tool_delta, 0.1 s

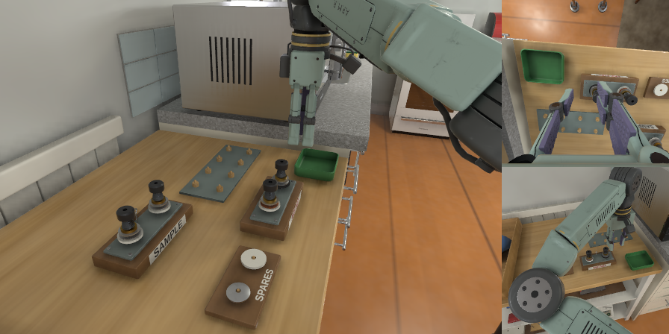R 100 228 566, 1 100 0, -26 0 -97, 40. Camera 369, 0 48 88, 100 -1 0

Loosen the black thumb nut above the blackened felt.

R472523513499499500500
